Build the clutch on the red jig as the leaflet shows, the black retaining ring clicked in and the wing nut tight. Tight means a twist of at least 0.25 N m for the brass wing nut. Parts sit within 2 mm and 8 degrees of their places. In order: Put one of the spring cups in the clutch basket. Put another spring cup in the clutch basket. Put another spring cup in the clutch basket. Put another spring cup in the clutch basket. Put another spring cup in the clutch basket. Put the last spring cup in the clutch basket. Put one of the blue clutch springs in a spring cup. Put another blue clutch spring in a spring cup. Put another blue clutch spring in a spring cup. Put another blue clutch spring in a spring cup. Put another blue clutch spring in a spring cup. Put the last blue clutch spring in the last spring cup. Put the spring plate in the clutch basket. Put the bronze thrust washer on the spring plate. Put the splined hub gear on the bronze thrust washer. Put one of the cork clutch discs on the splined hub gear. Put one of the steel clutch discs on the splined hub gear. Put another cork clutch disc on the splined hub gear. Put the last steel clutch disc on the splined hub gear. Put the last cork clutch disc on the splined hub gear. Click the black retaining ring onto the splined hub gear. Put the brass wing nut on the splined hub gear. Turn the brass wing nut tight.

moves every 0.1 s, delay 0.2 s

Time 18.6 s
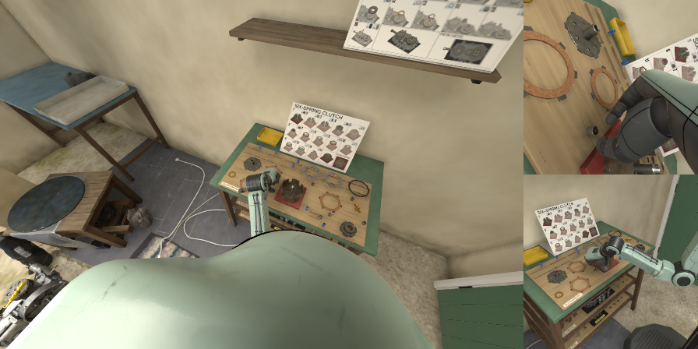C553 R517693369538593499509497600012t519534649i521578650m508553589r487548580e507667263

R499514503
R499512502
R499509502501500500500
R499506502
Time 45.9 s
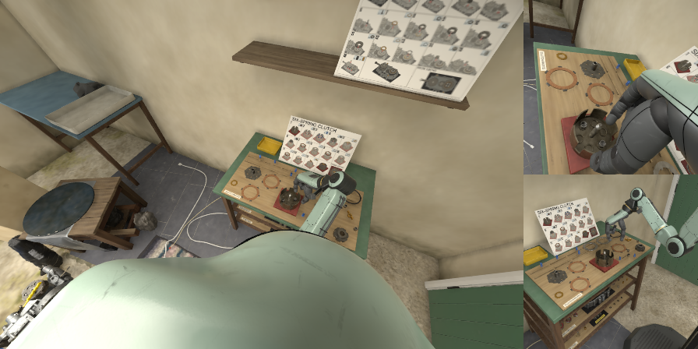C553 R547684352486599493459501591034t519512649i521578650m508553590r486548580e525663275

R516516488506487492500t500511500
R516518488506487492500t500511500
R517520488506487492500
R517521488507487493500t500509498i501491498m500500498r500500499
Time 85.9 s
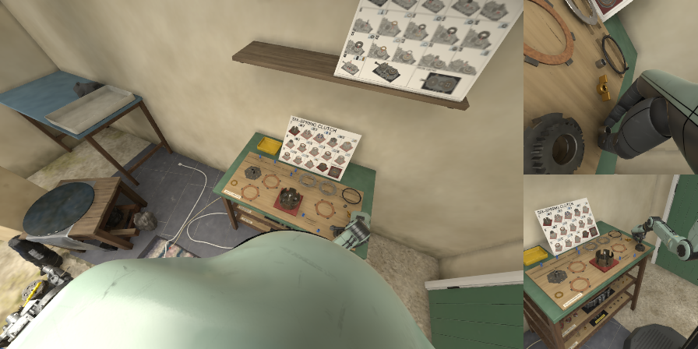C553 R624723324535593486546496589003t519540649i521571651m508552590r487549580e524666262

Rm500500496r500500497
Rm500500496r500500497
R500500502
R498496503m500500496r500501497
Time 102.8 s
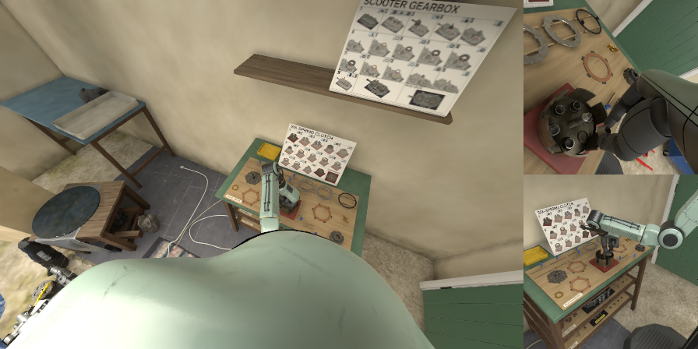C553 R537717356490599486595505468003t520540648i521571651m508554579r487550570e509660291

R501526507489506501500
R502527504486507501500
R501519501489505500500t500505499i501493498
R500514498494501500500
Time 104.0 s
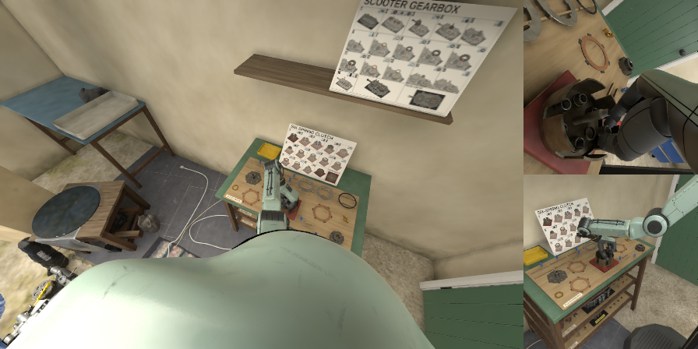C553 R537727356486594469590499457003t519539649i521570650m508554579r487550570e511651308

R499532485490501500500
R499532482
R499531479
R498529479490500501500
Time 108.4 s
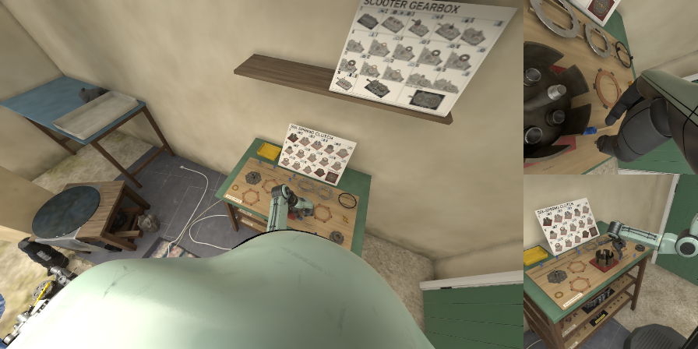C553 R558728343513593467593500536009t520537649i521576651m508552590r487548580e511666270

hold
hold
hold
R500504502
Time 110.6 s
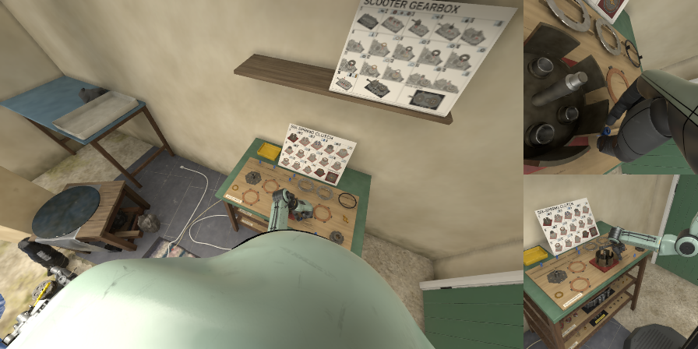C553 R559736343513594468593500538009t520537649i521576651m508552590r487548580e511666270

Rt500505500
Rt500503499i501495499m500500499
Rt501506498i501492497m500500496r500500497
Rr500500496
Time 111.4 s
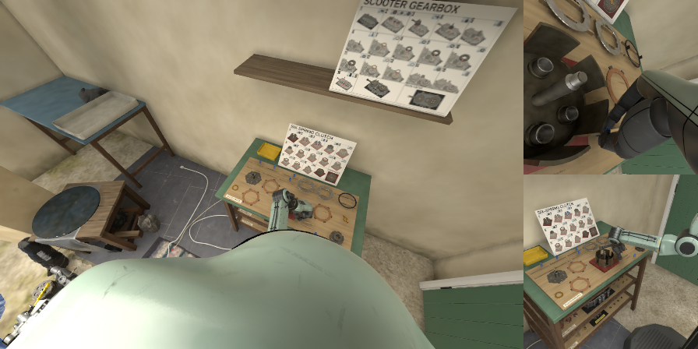C553 R559736343513594468593500538000t520541649i522568650m508552586r487548577e511666270

R499500503m500500496r500501497
R498495504
R497490506500499499500m500501497r500501498
R496486506
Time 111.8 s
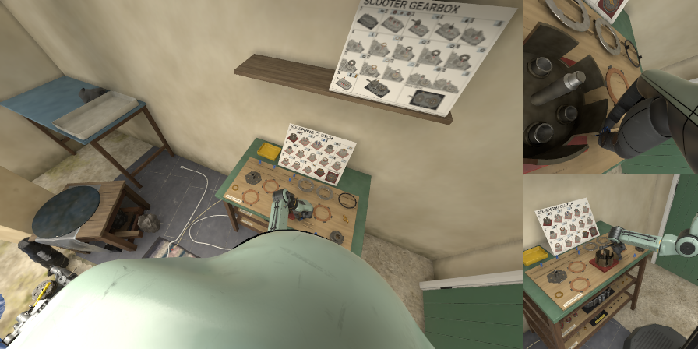C553 R559736343513594468593500538000t519542649i522568650m508553581r487549573e511666270

R494483508500499500500r500501498
R492480511500498501500
R490477514499497500500
R488475516499496500500
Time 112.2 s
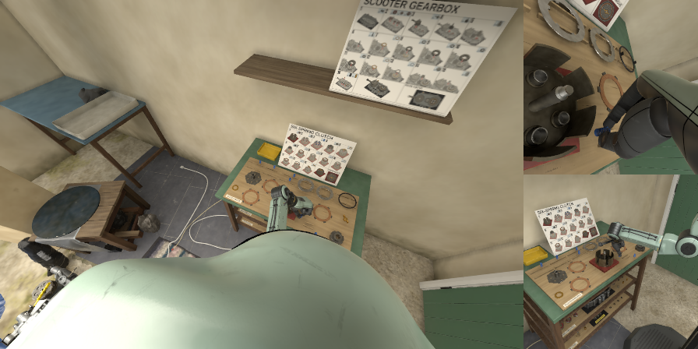C553 R557728345514594469592500539000t519542649i522568650m508554578r487550570e510666270

R484480519500495500500
R481489521500494500500
R482498521499495500500
R486504517499496500500
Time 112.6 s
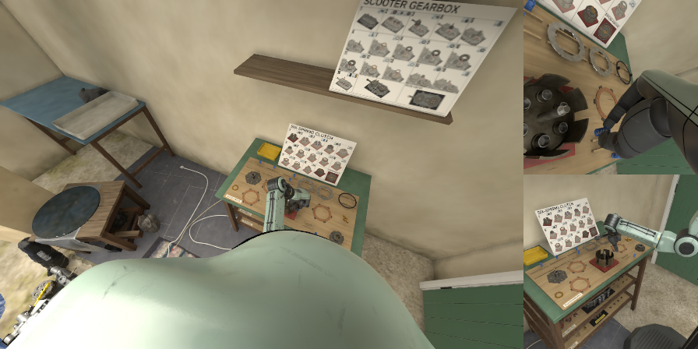C553 R553717350515594469590500544000t519542649i522568650m508554578r487551569e510665273

R493506510
R498504505
hold
hold
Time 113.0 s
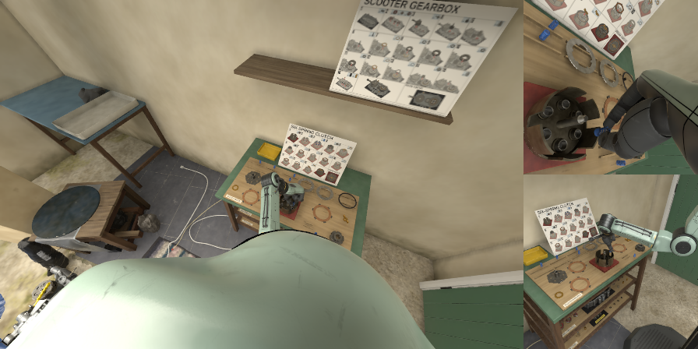C553 R546715357518594470586500550000t519542649i522568650m508554578r487551569e509664276

R500509503
R500515503
R500519503
R500521503t502508498
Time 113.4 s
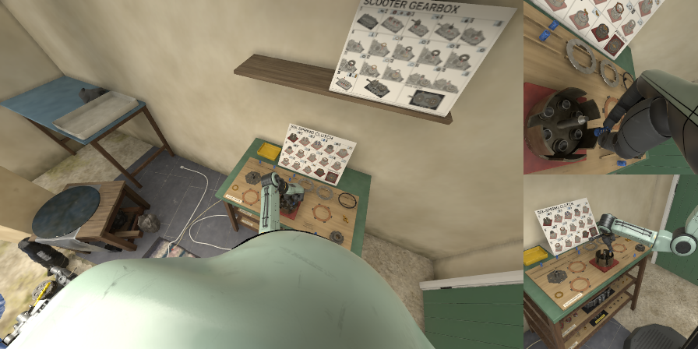C553 R546716357517594470586500550000t519542649i522568650m508554578r487551569e509664277

R499521503
R499519503
R499517503
R500515503
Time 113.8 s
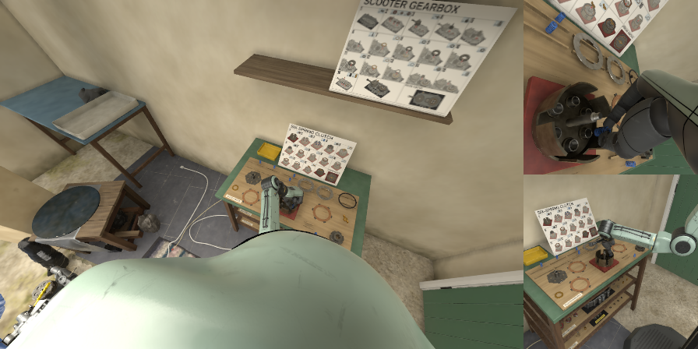C553 R546724357517594470587500550000t520542649i522568650m508554578r487551569e509664277

R500513503
R499510503
R499507503
hold
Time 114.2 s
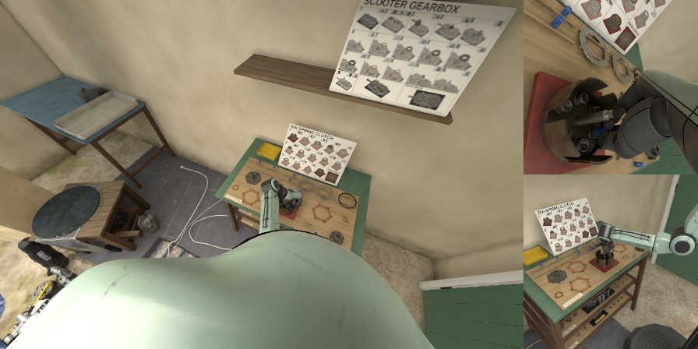C553 R546728357518594470586500550000t520542649i522568650m508554578r487551569e509664278

hold
Rt501506499i500495499
Rt500502500i500498500
Rt500499500i500500499
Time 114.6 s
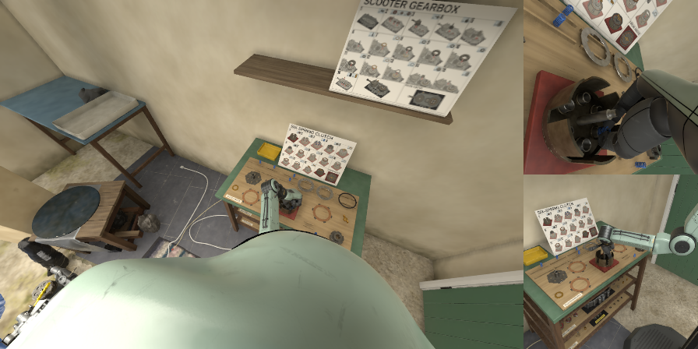C553 R546730357518594470586500550000t520542649i522568650m508554578r487551569e509664278

Ri500500499
Rt500499500i500501500
Ri500501500
Rt500497500i500503500
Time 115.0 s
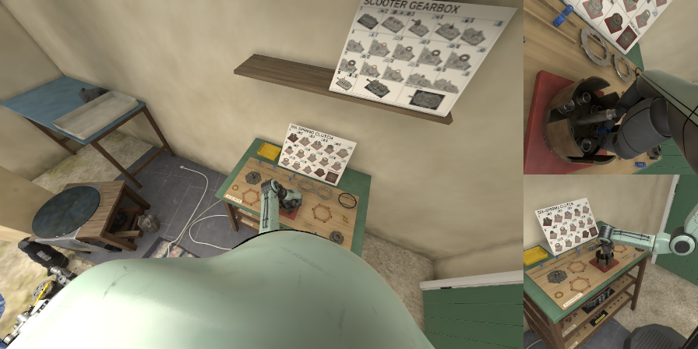C553 R546730357517594470586500550002t520540649i522569650m508554578r487551569e509664278

Rt501496500i500504500
Rt500497499i499505500m500500502r500499502
Rt500500499i499503500m500499506r500498506
Rm500500505r500499507
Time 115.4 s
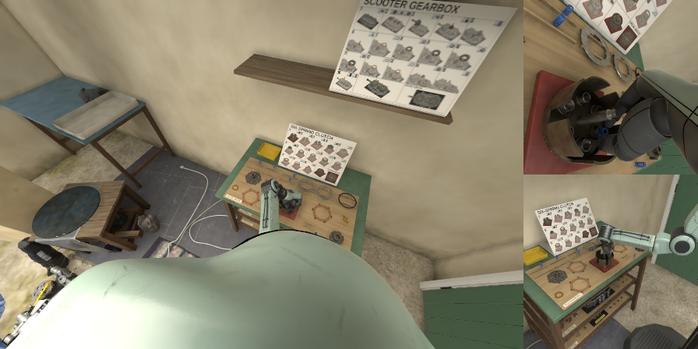C553 R546730357517594470586500550007t520537649i522573650m508554578r487550569e509664278

Rt500501500m500499508r500499507
R500503503r500500505
R500499503
R500494503m500500502
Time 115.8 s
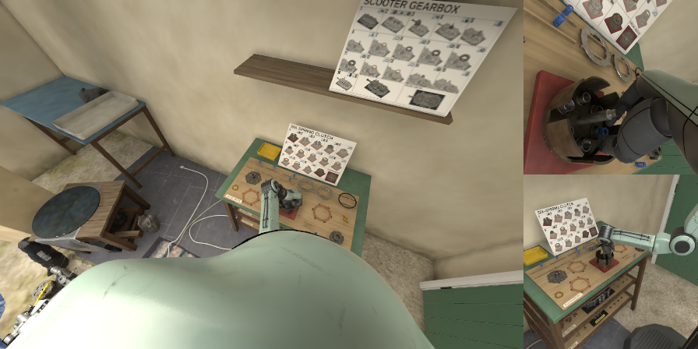C553 R546730357517594470586500550007t520537648i521575650m508552586r487548577e509664278

R499489504500500500500
R500484505501499501500
R501480509502499501500
R501478514502498501500
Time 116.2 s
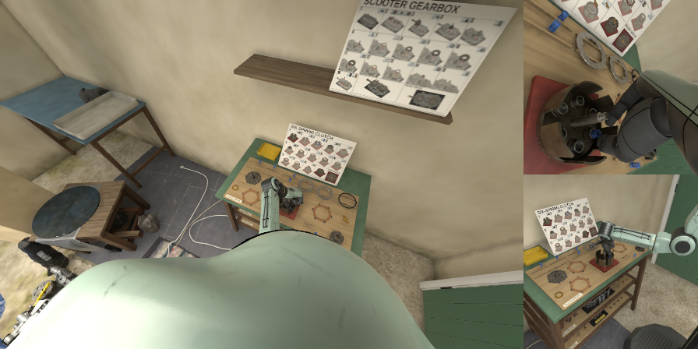C553 R546724358517594471586500551007t520538648i521575650m508552589r487549579e509664277

R503481523504496503500
R505487532507495505500
R506499539510493507500
R506511543511491508500
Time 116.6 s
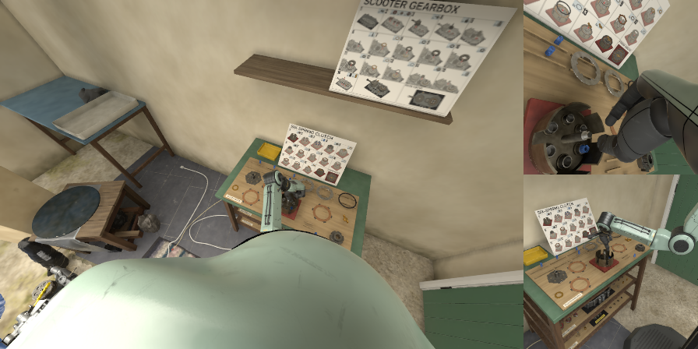C553 R547714365515596477584500554007t520538648i521575650m508552589r487549579e510664279

R507518543512491509500
R507520544513491510500
R507523544512491510500
R508524544512492510500
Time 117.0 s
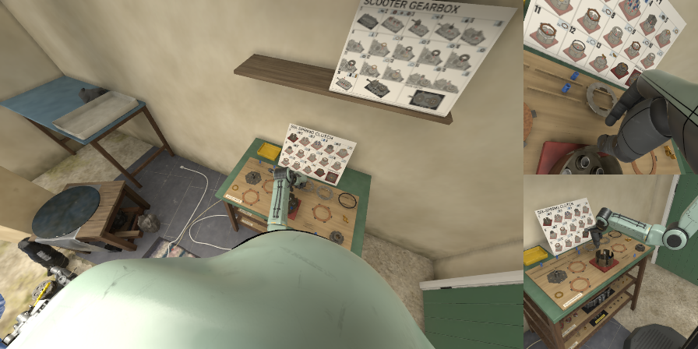C553 R549717381505600492577501564007t520538648i521575650m508552589r487549579e513662285

R507526542511493509500
R506531535507493508500
R504533524503495507500
R502533514501497506500
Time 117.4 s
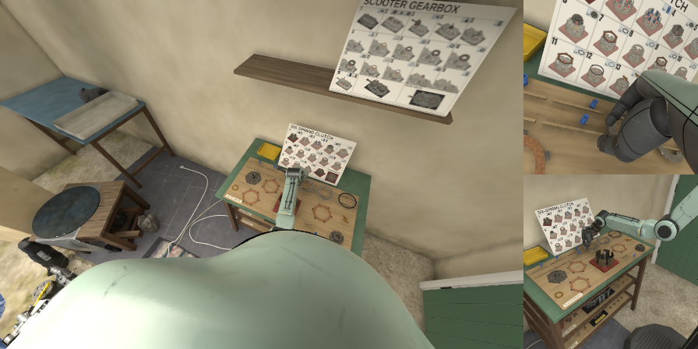C553 R552725400490599509568500573007t520538648i521575650m508552589r487549579e519657295

R499530504
hold
hold
hold
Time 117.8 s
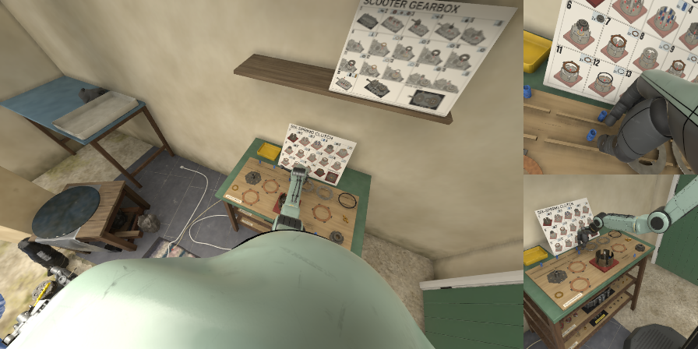C553 R553730409483597514564500577007t520538648i521575650m508552589r487549579e524652303

hold
hold
R498520497
R498519497
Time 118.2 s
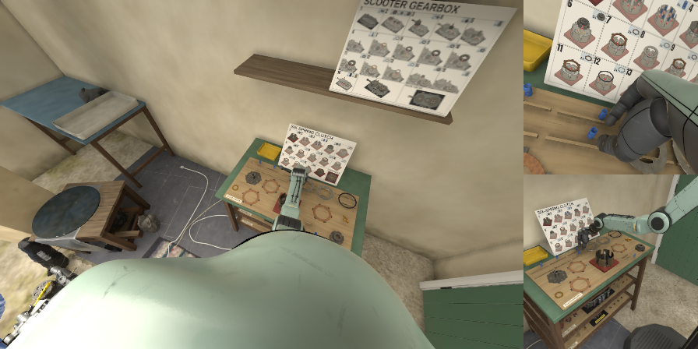C553 R553730408483597514564500577007t520538648i521575650m508552589r487549579e524652303

hold
hold
hold
R494522499t500499500i500501500
R490525502
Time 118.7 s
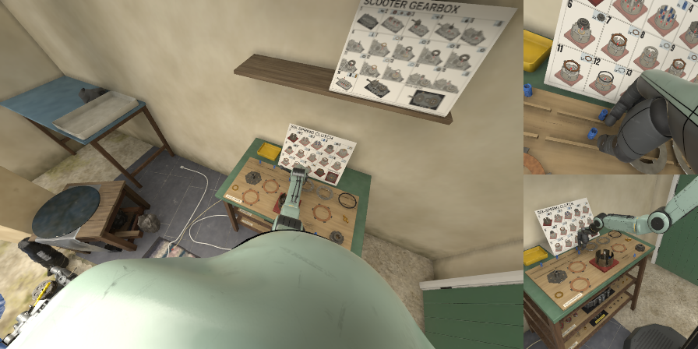C553 R553730408483597514564500577007t520538648i521575650m508552589r487549579e524652303

R490530501496500501500
R492536497494500501500
R494540492
R496541489494500502500
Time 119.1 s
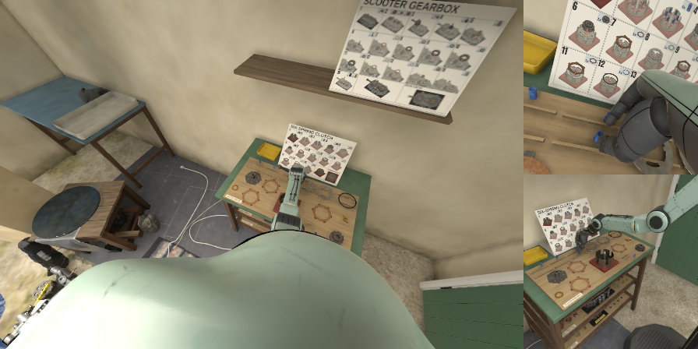C553 R551731411483597515564500577008t520537648i521576650m508552589r487549579e523651306

R496543486
R496541487
hold
hold
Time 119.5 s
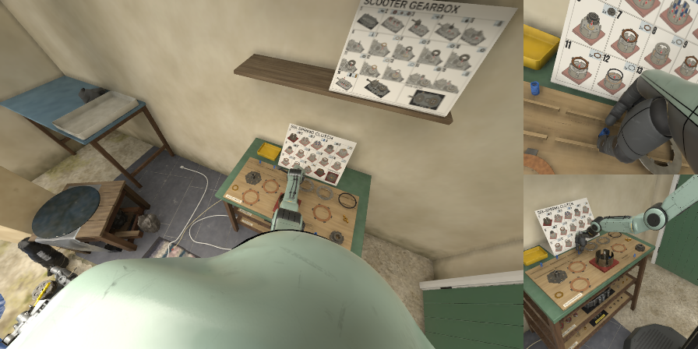C553 R550735411483597515564500577008t520537648i521576650m508552589r487549579e524649308

R495536485
hold
hold
hold
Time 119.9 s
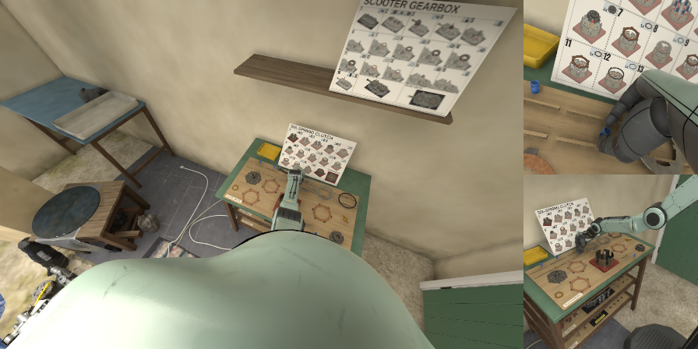C553 R550736411483597515564500577008t520537648i521576650m508552589r487549579e524649309

R496533488
hold
hold
R496534487
hold
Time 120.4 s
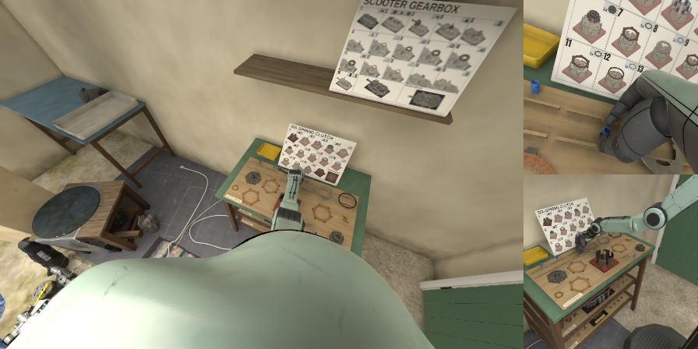C553 R550736411483597515564500577008t520537648i521576650m508552589r487549579e524649309

hold
Rt500503500i500496500
R496534487t500504500i501494500
Rt500504500
R496534487t500504500i501495500
Rt500504500i500497500
Rt499500500
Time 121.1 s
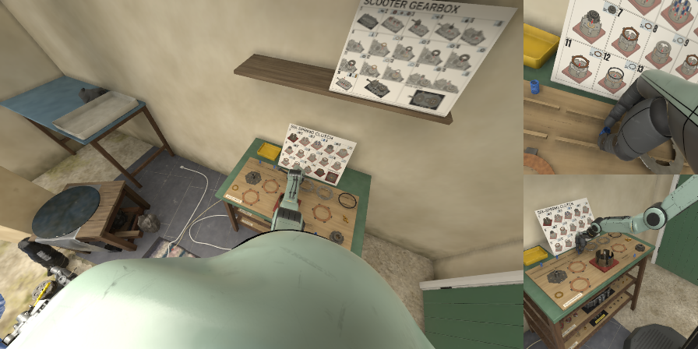C553 R550736411483597515564500577003t520540649i521572650m508552589r487549579e524649309

Rt500504499i500495498m500500499r500500499
Rt500505498i501493497m500500496r500500496
Rt501508498i501493498
Rm500500496r500500496
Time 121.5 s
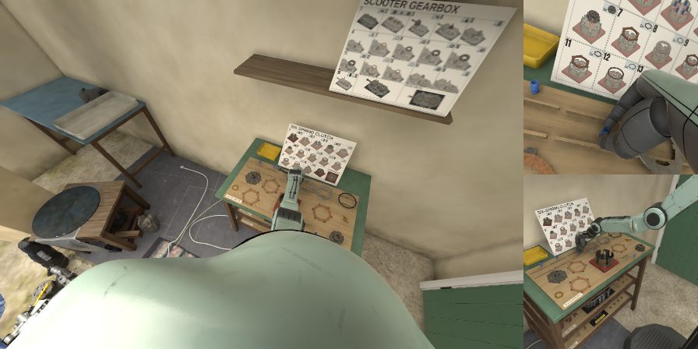C553 R550736411483597515564500577001t519541649i521569651m508552589r487549579e524649309

Rm500500496r500500497
Ri501493498m500500496r500500497
R496530488t500506498m500500496r500501497
R496523489
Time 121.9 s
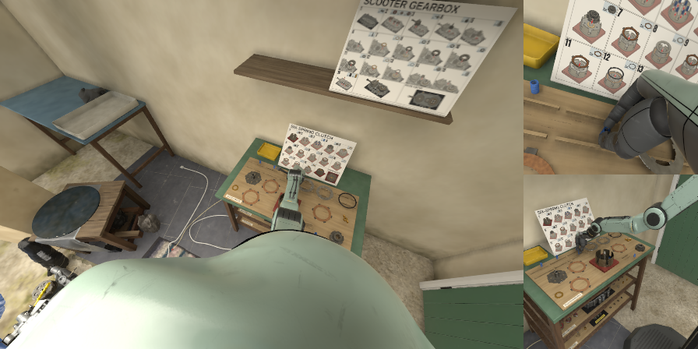C553 R550736411483597515564500577000t520542649i522569650m508552584r487549574e524649309

R496515489495499501500m500501497r500501498
R495507489497497501500
R495501487498495501500r500501498
R494495485498493500500
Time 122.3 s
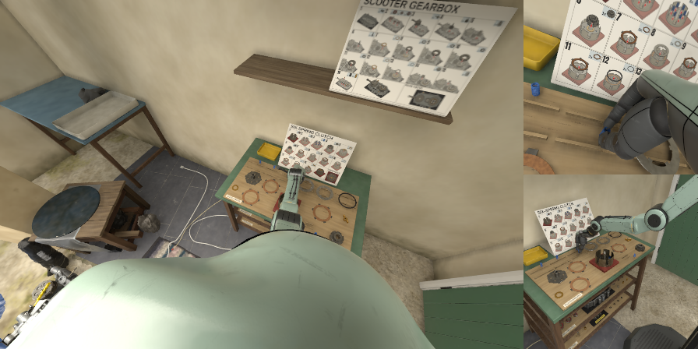C553 R550734411483597514564500577000t519542648i522568650m508553580r487550571e523650306

R492487482500490500500
R490485478500488501500
R490485474500486501500
R489484472500484500500
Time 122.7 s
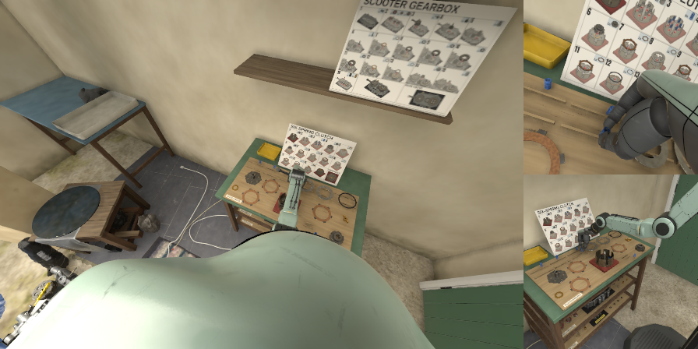C553 R548727404482598512556500583000t519542648i522568650m508554578r487551569e521657295

R488484471500483500500
R489485471499483501500
R489489471499482501500
R488493471499483501500
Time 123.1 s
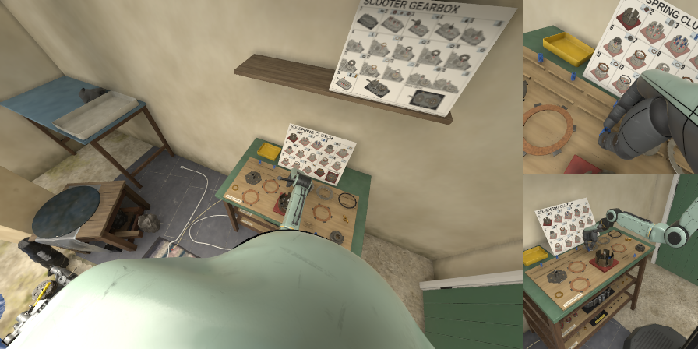C553 R542718389480598508534499594000t519542648i522568650m508554578r487551569e519663281

R488498471499484501500
R489503472499484501500
R490506475499487501500
R492507481499490501500
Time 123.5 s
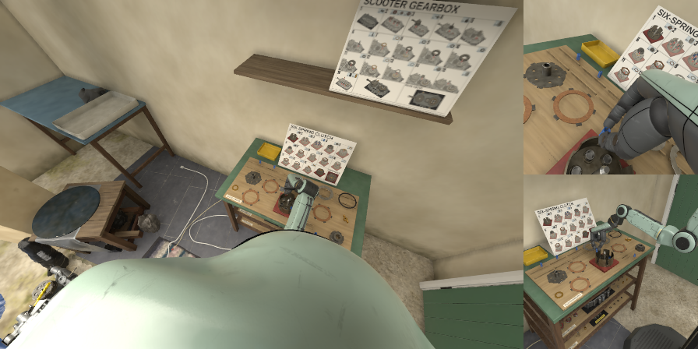C553 R536713374478598502509499600000t519542648i522568650m508554578r487551569e516665271

R496506490500494500500
R499505497
R500503502499499501500
hold
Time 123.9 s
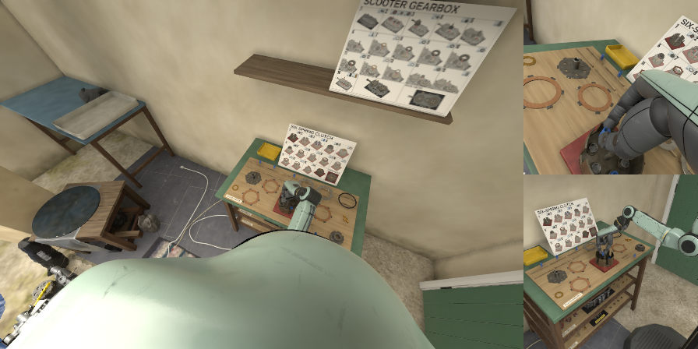C553 R533714365478598499494500600000t519542648i522568650m508554578r487551569e514666265

R501503503
R500506502
R500510502
R500515502
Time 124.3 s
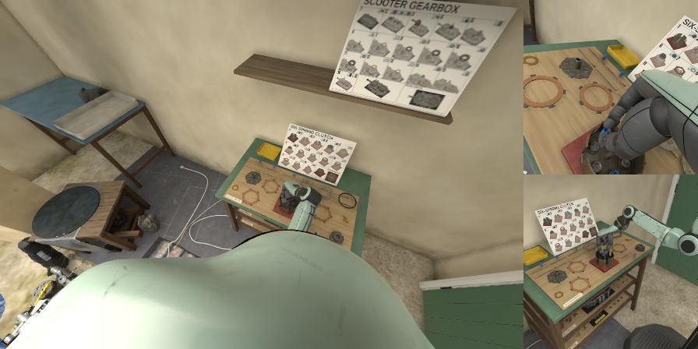C553 R533714364478597498492500600000t519542648i522568650m508554578r487551569e515666266

R500518503
R500519503
R501519503
R501517502
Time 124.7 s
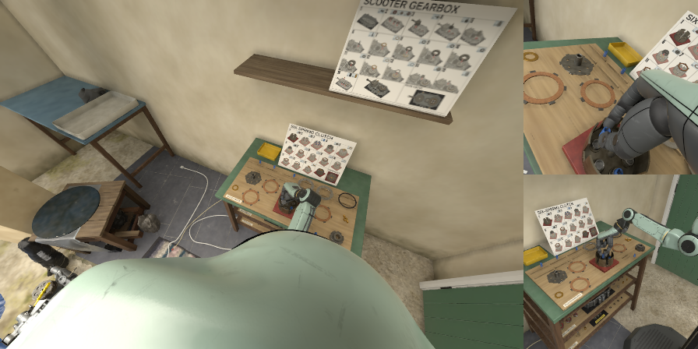C553 R532719364477597498492500600000t519542648i522568650m508554578r487551569e515666266

R500514502
R500512502
R500510502
R500508502
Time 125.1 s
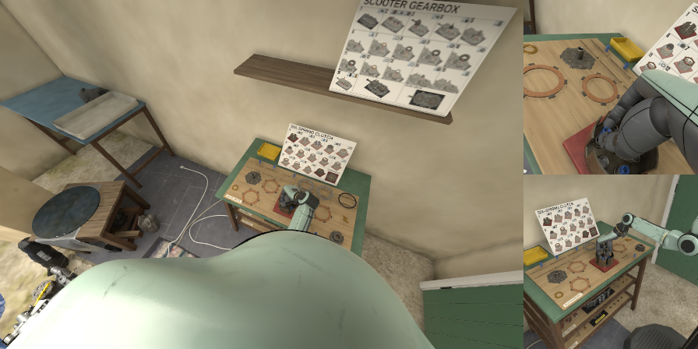C553 R533725364477597498492500600000t519542648i522568650m508554578r487551569e515666266

Rt502507498
hold
hold
hold
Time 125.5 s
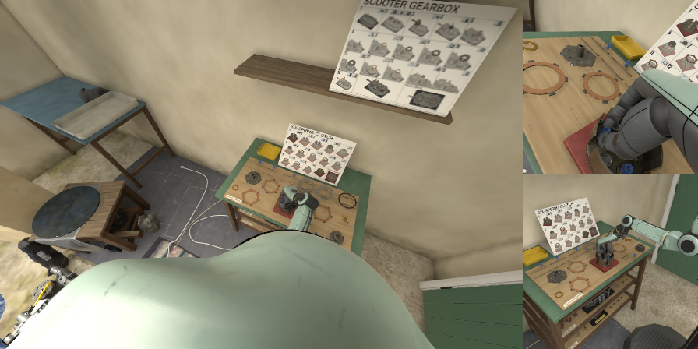C553 R532727364477597498492500600000t519542648i522568650m508554578r487551569e515666266

hold
R501505502
hold
hold
